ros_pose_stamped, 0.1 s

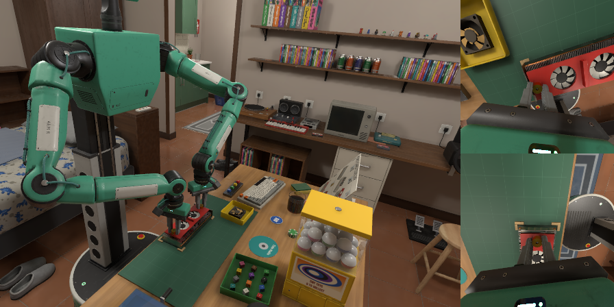R 458 -151 65, 0 0 -100, -98 -20 0, 19. L 457 41 66, 1 0 -100, -47 -88 0, 19. Camera 963 -807 773, -38 83 -41, 89 45 8
right_pose: {position: {x: 0.4581, y: -0.1508, z: 0.0653}, orientation: {x: -0.774, y: 0.633, z: -0.001, w: 0.001}}
right_gripper: {position: 0.0195}
left_pose: {position: {x: 0.4569, y: 0.0409, z: 0.0658}, orientation: {x: 0.970, y: -0.243, z: 0.003, w: 0.001}}
left_gripper: {position: 0.0194}

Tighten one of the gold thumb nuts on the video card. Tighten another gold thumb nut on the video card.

right_pose: {position: {x: 0.4577, y: -0.1510, z: 0.0648}, orientation: {x: -0.775, y: 0.632, z: 0.000, w: 0.001}}
right_gripper: {position: 0.0004}
left_pose: {position: {x: 0.4568, y: 0.0404, z: 0.0655}, orientation: {x: 0.970, y: -0.243, z: 0.002, w: 0.001}}
left_gripper: {position: 0.0003}
